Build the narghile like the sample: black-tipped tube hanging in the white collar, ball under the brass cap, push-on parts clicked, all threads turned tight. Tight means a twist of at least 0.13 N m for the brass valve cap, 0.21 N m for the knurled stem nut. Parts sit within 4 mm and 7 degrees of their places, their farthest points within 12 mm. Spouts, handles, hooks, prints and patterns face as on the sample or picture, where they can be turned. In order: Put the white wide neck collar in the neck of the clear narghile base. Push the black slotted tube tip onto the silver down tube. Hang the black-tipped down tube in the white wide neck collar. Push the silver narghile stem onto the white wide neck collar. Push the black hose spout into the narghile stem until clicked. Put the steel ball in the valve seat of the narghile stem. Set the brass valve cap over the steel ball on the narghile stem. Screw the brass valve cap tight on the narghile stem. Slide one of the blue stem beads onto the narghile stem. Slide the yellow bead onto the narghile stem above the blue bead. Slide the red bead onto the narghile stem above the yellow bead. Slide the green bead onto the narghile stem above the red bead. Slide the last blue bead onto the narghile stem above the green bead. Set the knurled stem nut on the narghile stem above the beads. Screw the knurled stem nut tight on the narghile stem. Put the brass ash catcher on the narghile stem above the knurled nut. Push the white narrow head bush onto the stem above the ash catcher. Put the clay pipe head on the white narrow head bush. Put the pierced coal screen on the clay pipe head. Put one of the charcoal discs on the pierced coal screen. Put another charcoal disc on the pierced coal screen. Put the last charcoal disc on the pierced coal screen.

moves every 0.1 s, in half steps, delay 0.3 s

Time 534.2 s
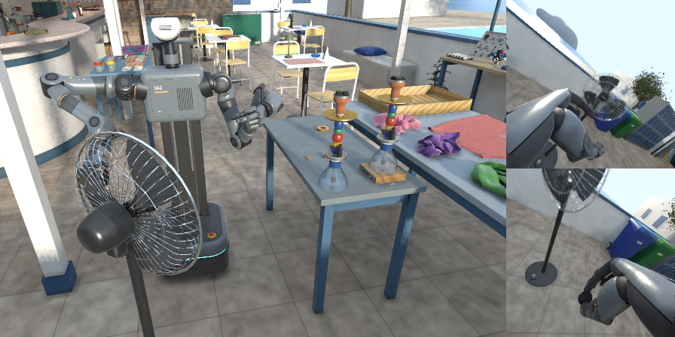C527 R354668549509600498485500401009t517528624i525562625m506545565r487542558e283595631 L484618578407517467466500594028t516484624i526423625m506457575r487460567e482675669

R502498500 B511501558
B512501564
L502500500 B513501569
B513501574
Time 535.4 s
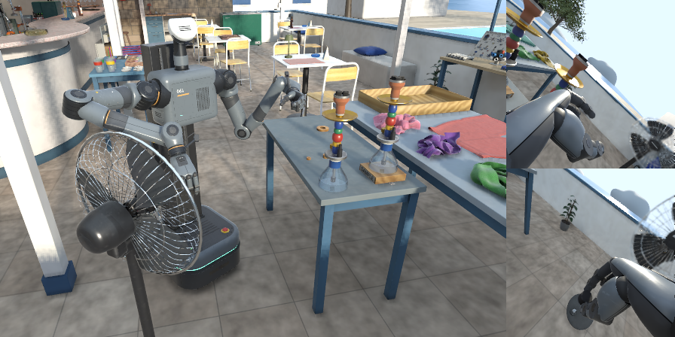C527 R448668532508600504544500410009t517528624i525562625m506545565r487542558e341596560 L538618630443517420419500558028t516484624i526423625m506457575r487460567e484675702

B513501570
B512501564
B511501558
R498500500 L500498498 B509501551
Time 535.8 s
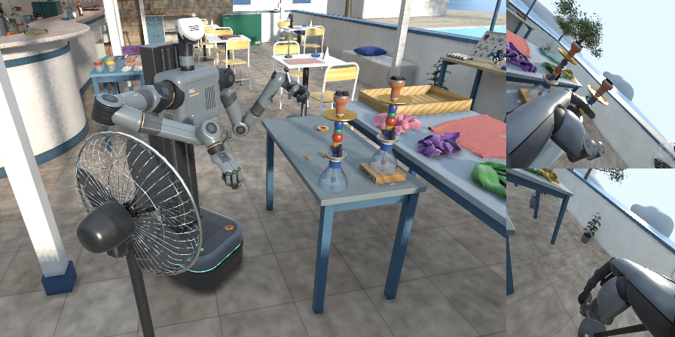C527 R484668541507600506564500423009t517528624i525562625m506545565r487542558e374596543 L549618657463517409407500538028t516484624i526423625m506457575r487460567e480675715

B508501543
B507501535
R498498498 L498500498 B505501528
B503501519
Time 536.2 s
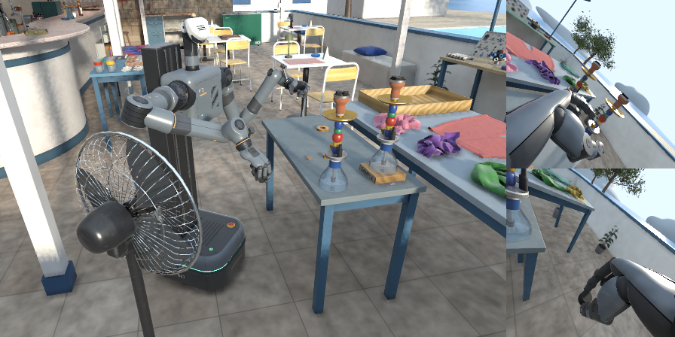C527 R509668553506600507576500435009t517528624i525562625m506545565r487542558e401596535 L553618679479517404402500521028t516484624i526423625m506457575r487460567e474675724

B502501510
R496500498 L498498498
R498500498
hold
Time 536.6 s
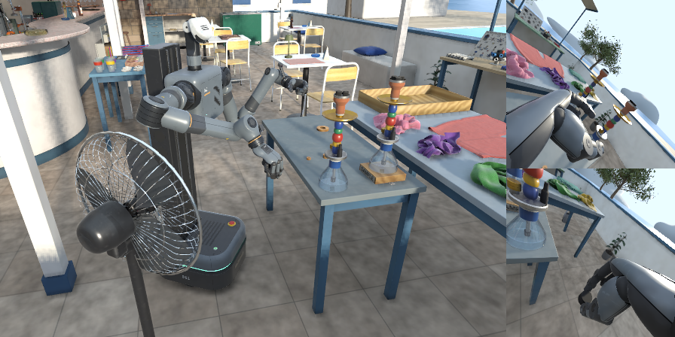C527 R519668559505600507581500441009t517528624i525562625m506545565r487542558e415595534 L554618688486517402401500514028t516484624i526423625m506457575r487460567e471675728

hold
hold
R510486502 B500500500
R520470505
R537448510500498500500
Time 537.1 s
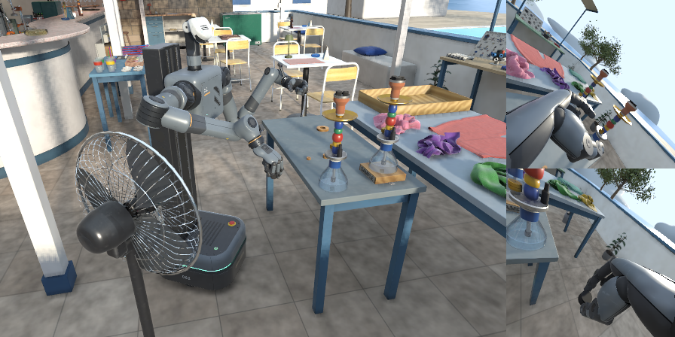C527 R519668559505600507581500441009t517528624i525562625m506545565r487542558e416595534 L553618688486517402401500514028t516484624i526423625m506457575r487460567e471675728

R549432514
R557420517500498500500
R561416519
R563416521498498500500
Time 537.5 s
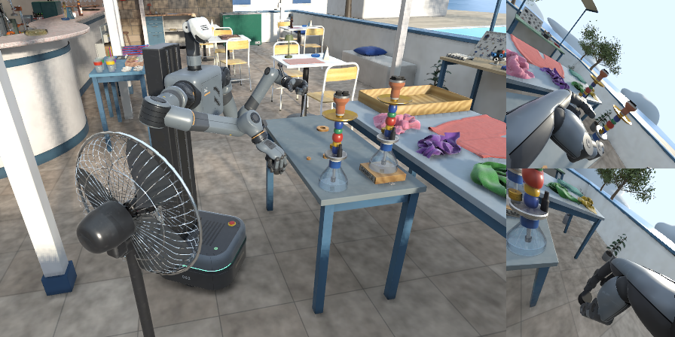C527 R523661560506600507581500442009t517528624i525562625m506545565r487542558e418595533 L553618688486517402401500514028t516484624i526423625m506457575r487460567e471675728

R563416523
R561416523500498500500e573494513
R561418523500496500500e569488515
R563418523
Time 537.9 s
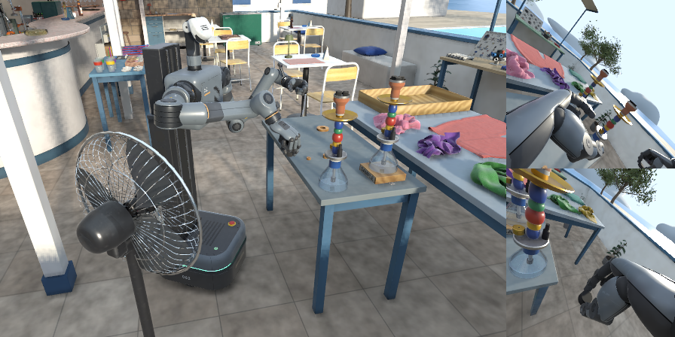C527 R534646564505600508582500442009t517528624i525562625m506545565r487542558e431597533 L553618688487517402401500514028t516484624i526423625m506457575r487460567e471675728

R563418523
R563418525500498500500
R563418525
R561418525498498498500
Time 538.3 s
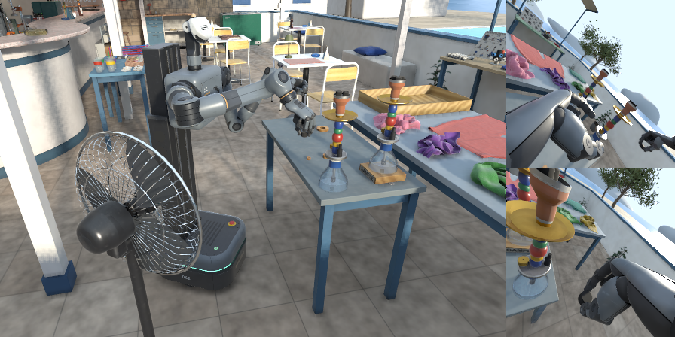C527 R550625569505600507583500444009t517528624i525562625m506545565r487542558e447596537 L553618688487517402401500514028t516484624i526423625m506457575r487460567e471674728

R561418525
R563420527500498498500e565458557
R561424529
R555432528500498498500
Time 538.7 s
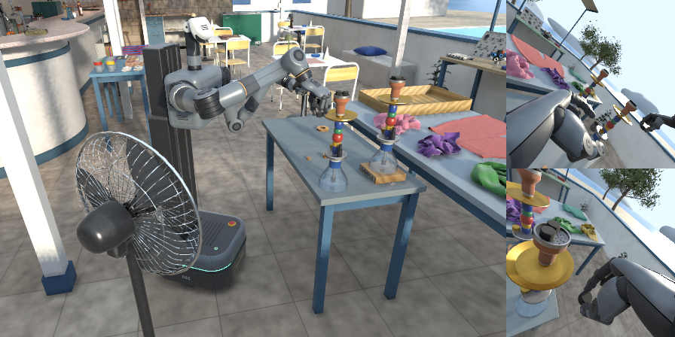C527 R563607575504600507584500446009t517528624i525562625m506545565r487542558e464591545 L554618688487517402401500514028t516484624i526423625m506457575r487460567e471674728

R547448526
R535470522
R523488519
R510498510
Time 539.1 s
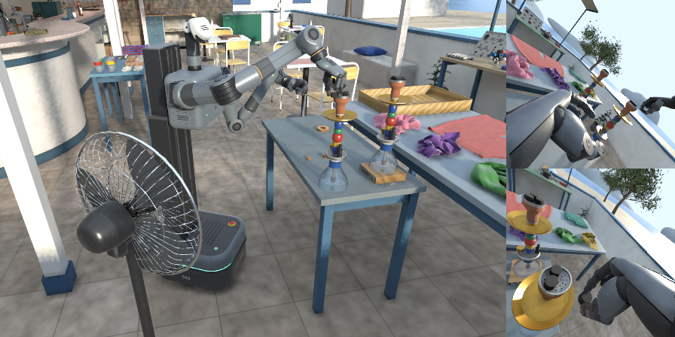C527 R576590581504600508585500447009t517528624i525562625m506545565r487542558e477583558 L554618688487517402401500514028t516484624i526423625m506457575r487460567e471675728

hold
hold
hold
hold
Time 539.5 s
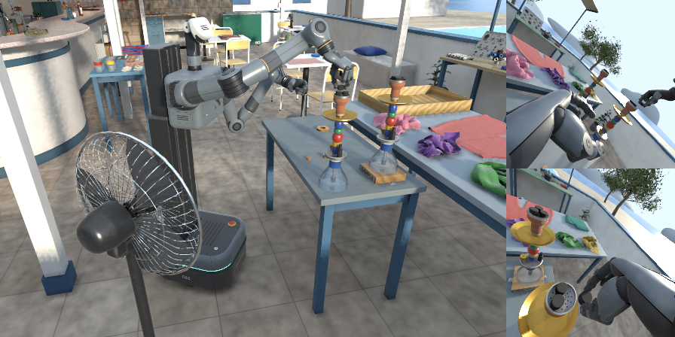C527 R582586585505600507585500447009t517528624i525562625m506545565r487542558e482580566 L554618688487517402401500514028t516484624i526423625m506457575r487460567e471675728

hold
hold
R509502514500498504500
R515504525
R515512525500500504500
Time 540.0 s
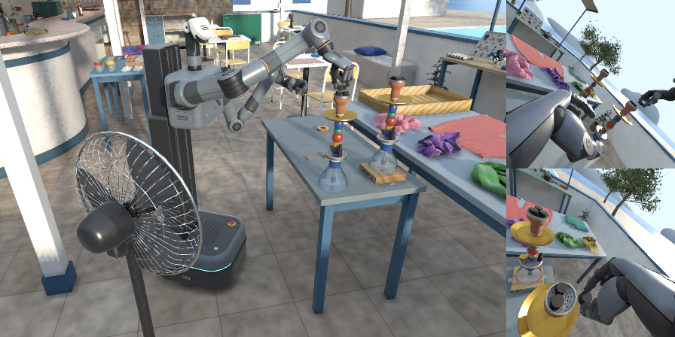C527 R582586585505600507585500447009t517528624i525562625m506545565r487542558e482580565 L554618688486517402401500514028t516484624i526423625m506457575r487460567e471675728

R511518518
R504522506
R500524500
R498520498
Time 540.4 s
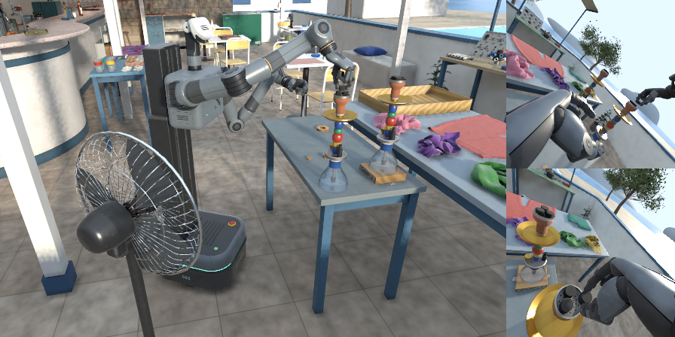C527 R585588590502600508585502448009t517528624i525562625m506545565r487542558e485580570 L554618688486517402401500514028t516484624i526423625m506457575r487460567e471675728

R500518502t502506499i499495499
Rt501502500i500498500
Rt500499500i500501500
R500502500t500498500
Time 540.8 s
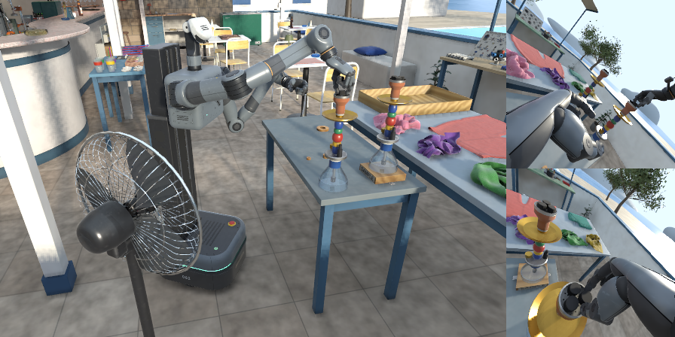C527 R585593590502600508585502447009t517528624i525562625m506545565r487542558e485582569 L554618688486517402401500514028t516484624i526423625m506457575r487460567e471675728

Rt500498500i500502500
Rt500497500i500502500
Rt500494500i501507500m500500502r500500501
Rm500499505r500499505
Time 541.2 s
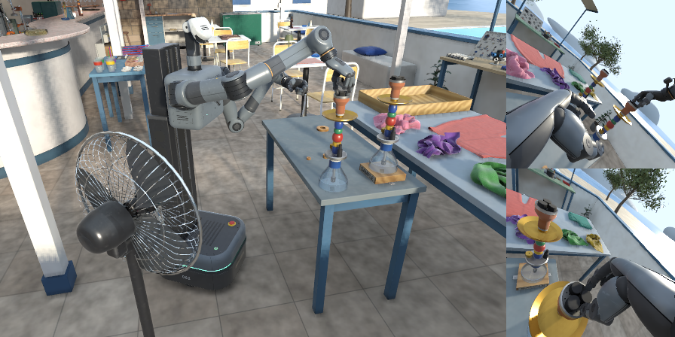C527 R585593590502600508585502447011t517527624i525564625m506545565r487542558e485583569 L553618688486517402401500514028t516484624i526423625m506457575r487460567e471675728

Ri501507500m500499507
Rt501496500i501506500m500499507r500499506
Ri501506500r500499505
Rm500500503
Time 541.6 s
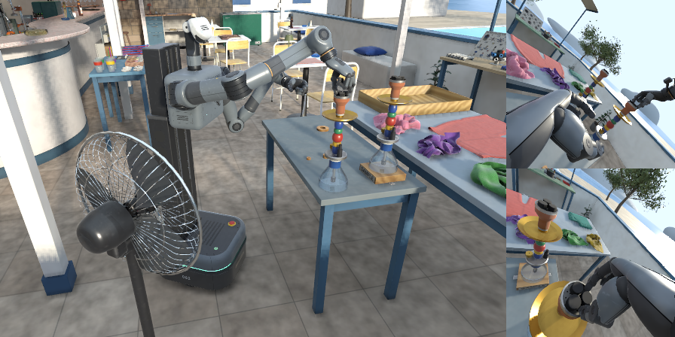C527 R585593590502600508585502448016t516523624i525567625m506544568r487541560e485583569 L553618688486517402401500514028t516484624i526423625m506457575r487460567e471675728

Rt500499499
R502494498t500503499i500501500
R502478498t500507499i500496500m500500499r500500499
R494462502502496500500t500508499i499494499m500500497r500500497
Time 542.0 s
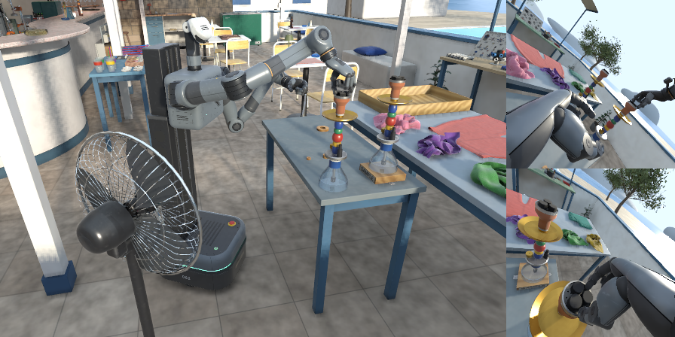C527 R585593590502600508585502448020t517520624i526570624m506543574r487540566e485583569 L553618688486517402401500514028t516484624i526423625m506457575r487460567e471675728

R478458509508488500500e490480490
R461464514514482499500t500498501i500501501m500500501r500500501e477490469
R443476521520476501500i500503501m500500503e468504453
R433488523522474503500
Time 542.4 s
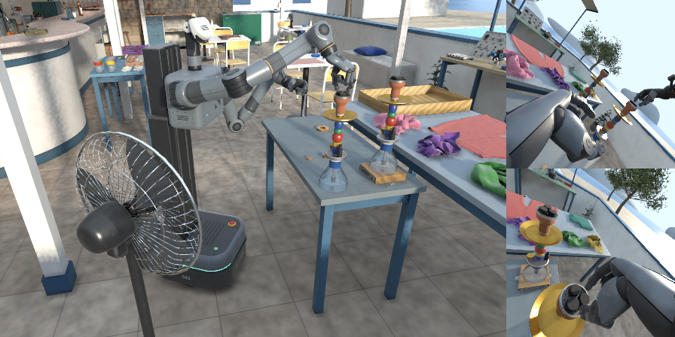C527 R584588591502600509586503450012t517527622i525567624m506544573r487540565e485581570 L554618688486517402401500514028t516484624i526423625m506457575r487460567e471675728

R425494523524472503500
R417502524526472501500t500494500i501506500
R411508520526474501500t500489500i501511500
R405516514526476503500t499485500i501514500
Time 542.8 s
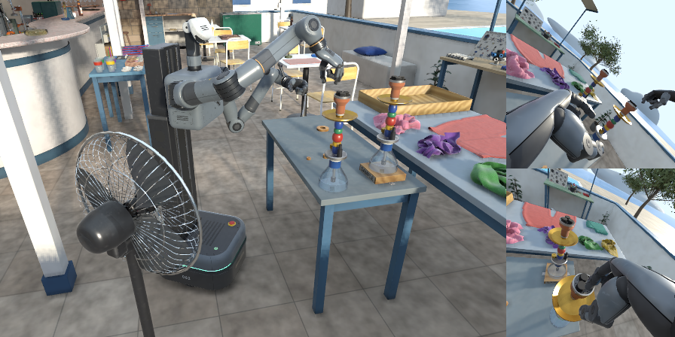C527 R571584596498597523594510467016t517524623i526569625m506543575r487540566e478581561 L554618688486517402401500514028t516484624i526423625m506457575r487460567e471675728

R402524508528478503500t500489500
R402532498528482503500e413540442
R405540484526488501500
R410548468526492499500t500499500
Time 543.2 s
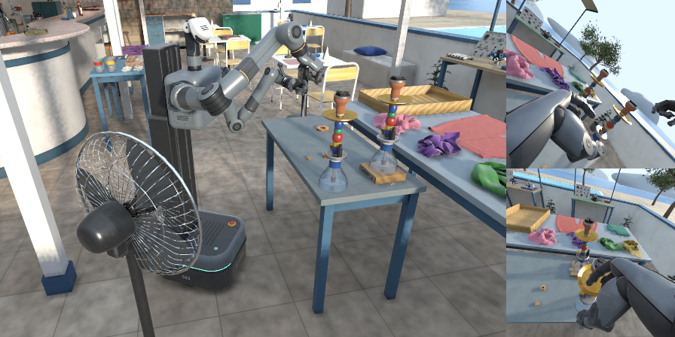C527 R551586601492591540598514488033t517512624i527581625m506544575r487540566e467589548 L554618688486517402401500514028t516484624i526423625m506457575r487460567e471675728

R420554454526496499500
R433554445524500497500
R449548442520504495500e371486492
R459544442518506495500e386464505
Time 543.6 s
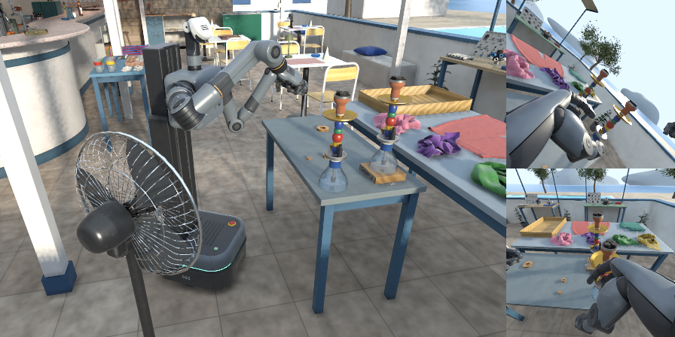C527 R531595597490582556599514499039t517508624i527584625m506544575r487540566e444598536 L553618688486517402401500514028t516484624i526423625m506457575r487460567e471674728

R468536447516508497500e408464512
R476532453512510497500e436492511
R480530455510510496500e454538504
R480530451512512495500e464580500
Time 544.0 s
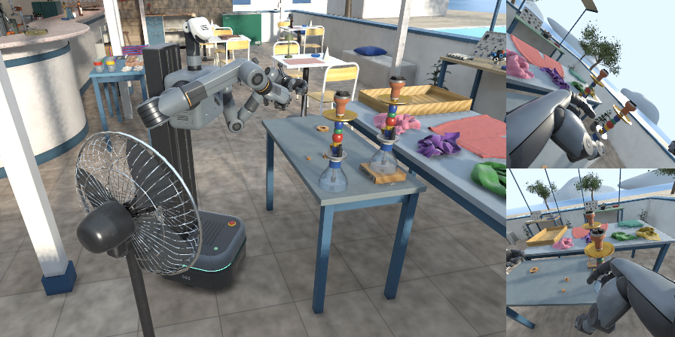C527 R521605584495573568599510497039t517508624i527584625m506544575r487540566e416596533 L553618688486517402401500514028t516484624i526423625m506457575r487460567e471675728

R475534435514518493500
R472538421516524489500
R473532427514526489500
R479522445510522492500
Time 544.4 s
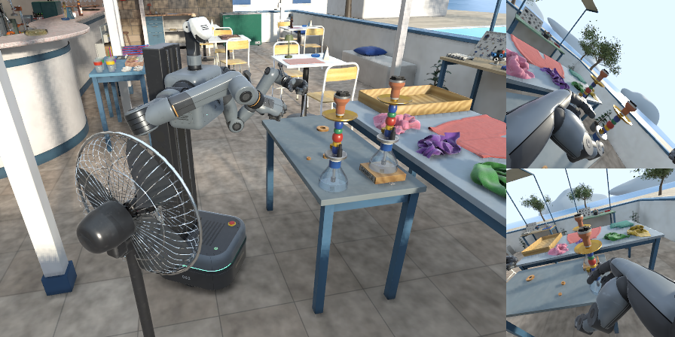C527 R517611574504566575599506489039t517508624i527584625m506544575r487540566e405603535 L554618688486517402401500514028t516484624i526423625m506457575r487460567e471674728

R488514464506516496500
R493510478502510498500
R496504490500504498500
hold
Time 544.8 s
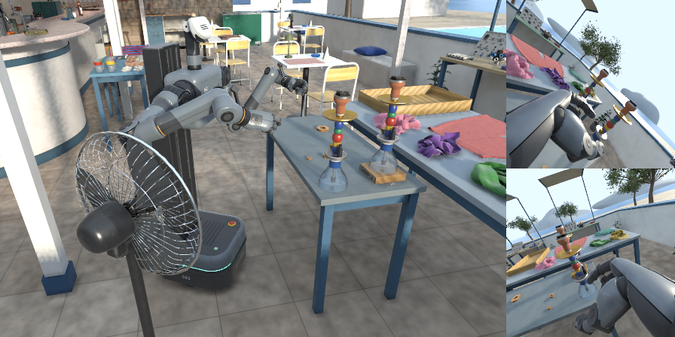C527 R512617560522558578596501472039t517508624i527584625m506544575r487540566e394620540 L553618688486517402401500514028t516484624i526423625m506457575r487460567e471674728

R500500500
hold
hold
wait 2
R502500502
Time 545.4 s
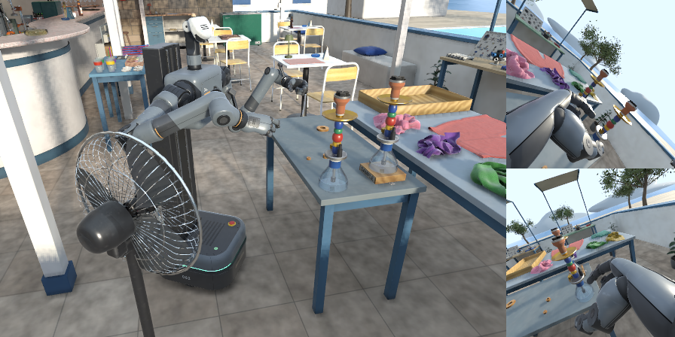C527 R512618558525558578595500469039t517508624i527584625m506544575r487540566e391622541 L554618688486517402401500514028t516484624i526423625m506457575r487460567e471674728

hold
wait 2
R516498503500498498500
R538494506498494496500
R569490513496490492500
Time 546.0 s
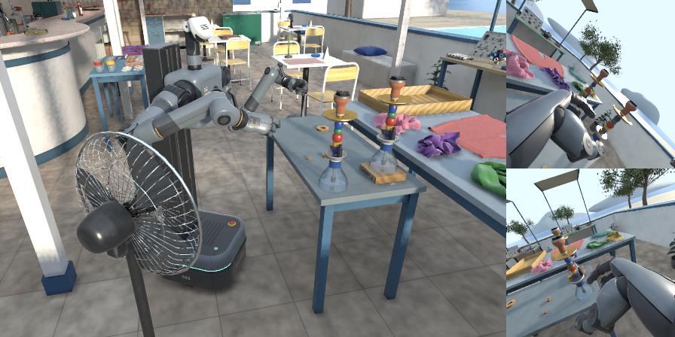C527 R512618558525558578595500469039t517508624i527584625m506544575r487540566e392622541 L554618688486517402401500514028t516484624i526423625m506457575r487460567e471674728

R589486520496488490500
R597480526496488492500
R597476530496488492500
R598472534496490494500
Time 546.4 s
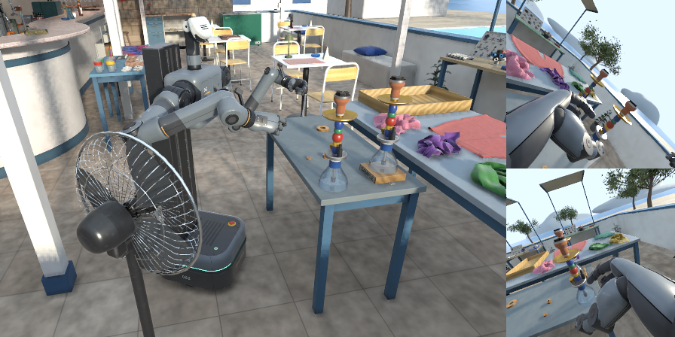C527 R520617560523558578596497474039t517508624i527584625m506544575r487540566e399618538 L553618688487517402401500514028t516484624i526423625m506457575r487460567e471674728

R600468539496492496500
R600466543496492498500
R600464543496494502500
R600464539496496506500
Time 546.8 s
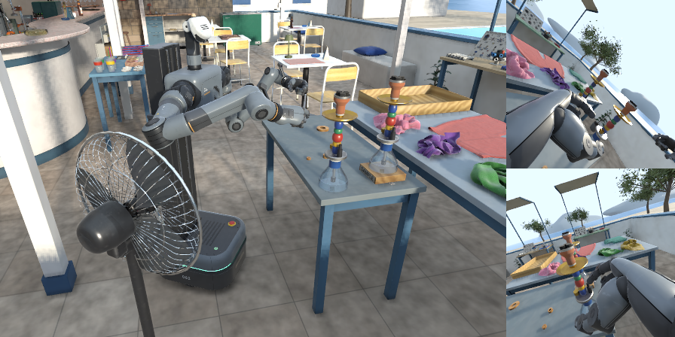C527 R541612566519560578598491483039t517508624i527584625m506544575r487540566e422614533 L553618688487517402401500514028t516484624i526423625m506457575r487460567e470674728

R600464537496496506500
R592470534496498508500
R579478528498500508500
R555488524498500508500
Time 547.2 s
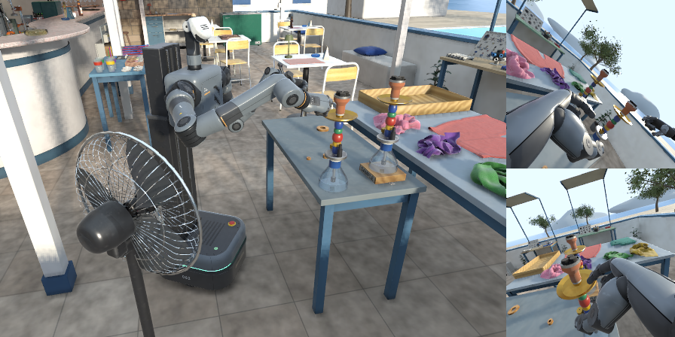C527 R562604574513562577599493489039t517508624i527584625m506544575r487540566e448613538 L554618688487517402401500514028t516484624i526423625m506457575r487460567e470674728

R529496523
R511500514500502502500
hold
R500500500
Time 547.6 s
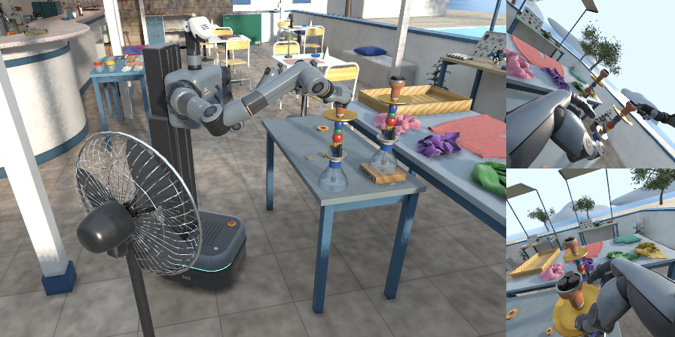C527 R579599580507564576600499491039t517508624i527584625m506544575r487540566e468607547 L554618688487517402401500514028t516484624i526423625m506457575r487460567e470674728

hold
hold
R500500502
R498498504
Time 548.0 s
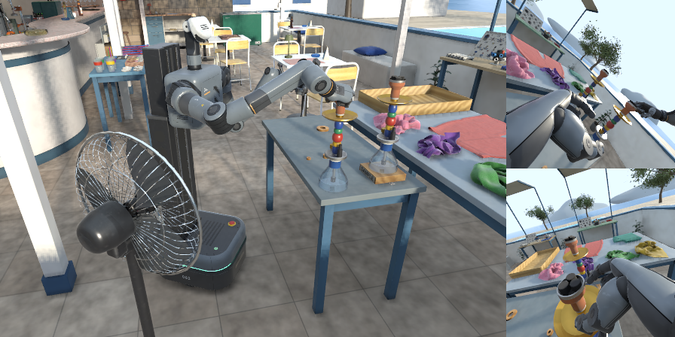C527 R581599581508564576600500490039t517508624i527584625m506544575r487540566e470607549 L554618688486517402401500514028t516484624i526423625m506457575r487460567e471674728

R498498506
R498500504
R498500504
R498498504
hold
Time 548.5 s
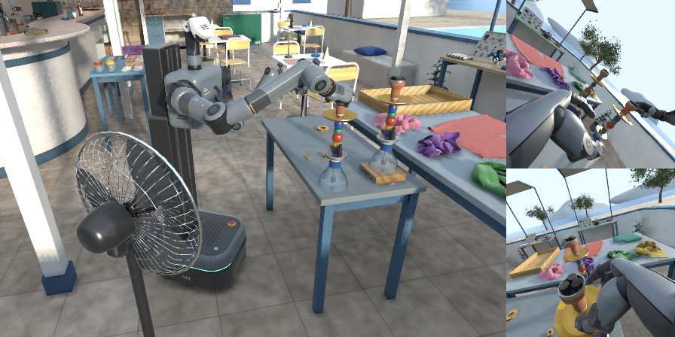C527 R580599582508564576600500490039t517508624i527584625m506544575r487540566e469607549 L554618688486517402401500514028t516484624i526423625m506457575r487460567e471674728

hold
hold
R498500502
hold
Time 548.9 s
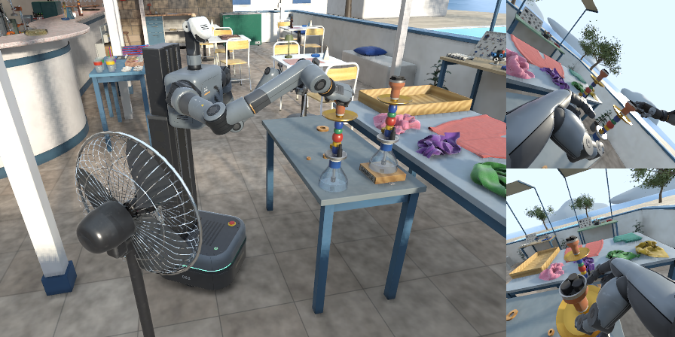C527 R580599583508564576600500490039t517508624i527584625m506544575r487540566e469607548 L554618688486517402401500514028t516484624i526423625m506457575r487460567e471674728

R498500502
R498500502
hold
R500500502
hold
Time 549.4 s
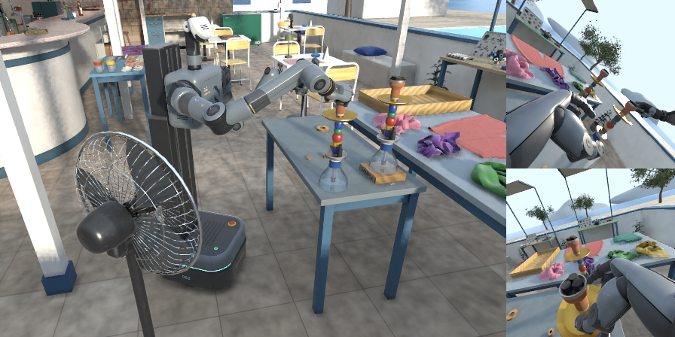C527 R580599583508564576600500490039t517508624i527584625m506544575r487540566e469607548 L554618688486517402401500514028t516484624i526423625m506457575r487460567e471674728

hold
hold
R505498484
R507500468
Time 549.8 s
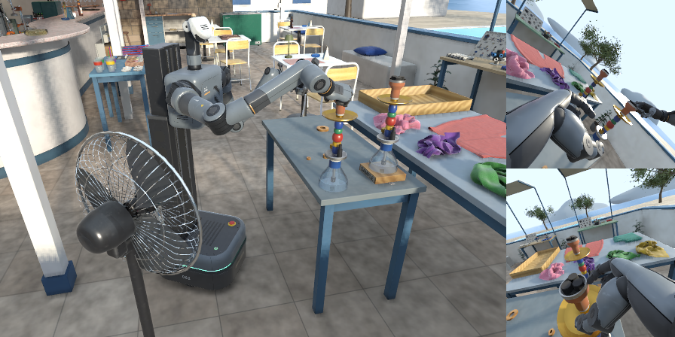C527 R580599584508564576600500490039t517508624i527584625m506544575r487540566e469607548 L554618688486517402401500514028t516484624i526423625m506457575r487460567e471674728

R498500454500500496500
R480502449500500490500
R442502451501502486500e430524455
R408504460503502482500e395532441
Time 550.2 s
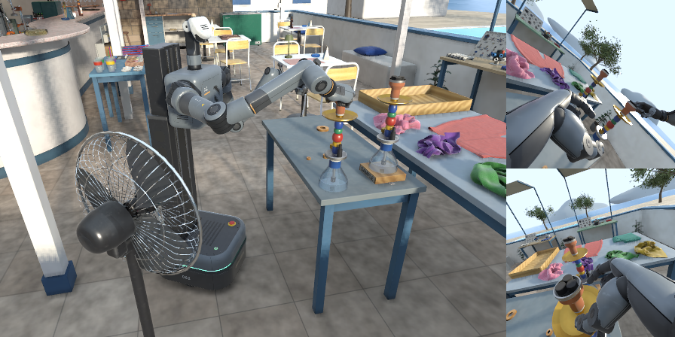C527 R581599579508564576600500490039t517508624i527584625m506544575r487540566e470606549 L554618688487517402401500514028t516484624i526423625m506457575r487460567e471674728

R392504465505504484500e377530446
R389506471506504490500e374518458
R391512473504506494500e368502468
R393516475504506498500
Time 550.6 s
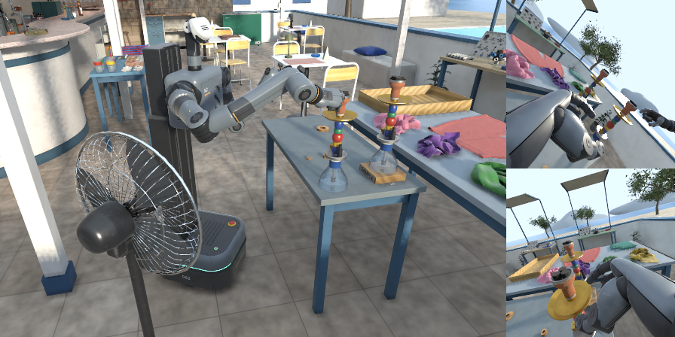C527 R567600569516562577599488488039t517508624i527584625m506544575r487540566e456611540 L554618688486517402401500514028t516484624i526423625m506457575r487460567e471675728

R393520477504506502500
R397524479504508506500e382496503
R399532481504510510500e397526515
R401538480505510512500e405542522
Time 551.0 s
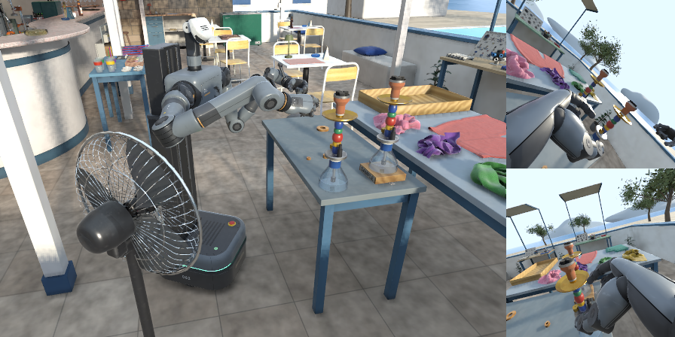C527 R546602564523559577597484483039t517508624i527584625m506544575r487540566e427612533 L554618688486517402401500514028t516484624i526423625m506457575r487460567e471675728

R411542484507510514500
R427542489507510516500
R450534494505506512500
R468526497502504508500
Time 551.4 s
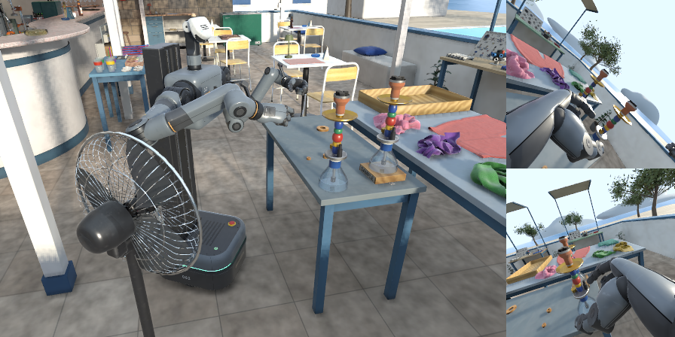C527 R524609560526558577596490475039t517508624i527584625m506544575r487540566e403616536 L553618688486517402401500514028t516484624i526423625m506457575r487460567e471674728

R484514499502502506500
hold
hold
hold
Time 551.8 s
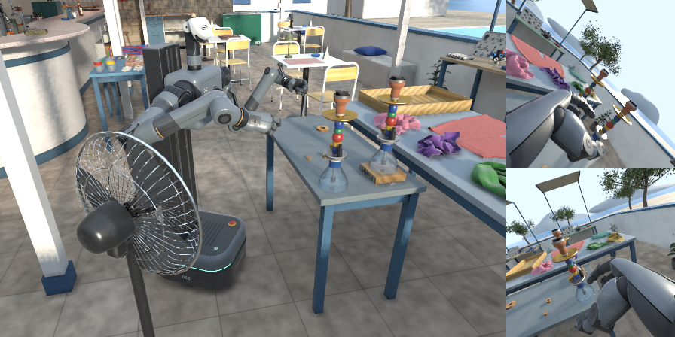C527 R512617558526558578595499469039t517508624i527584625m506544575r487540566e392622541 L553618688486517402401500514028t516484624i526423625m506457575r487460567e471674728

hold
R512504493496496498500t500504500i500495500
R528506489490490496500t500510500i499489500
R549502488484484495500t500511500i499488500
R566496493480480493500t500510500i499493500
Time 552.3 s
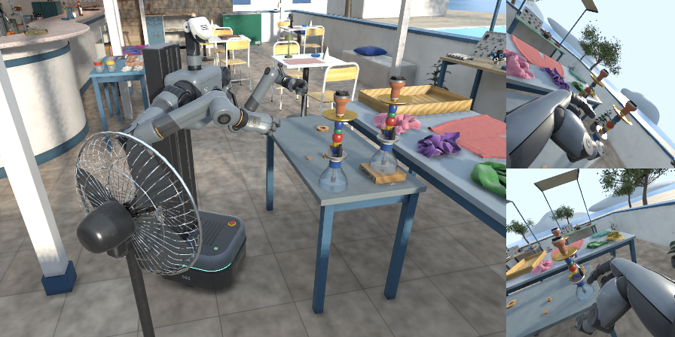C527 R512617558525557578595500469039t517508624i527584625m506544575r487540566e392622541 L553618688486517402401500514028t516484624i526423625m506457575r487460567e471674728

R574482509476476493500t500507500i500495500
R573466525472474491500t500499500m500500499
R570456537471476489500t500502499i499492499m500500497r500500498
R566454545473476489500t500502500i500499500m500501500r500500501
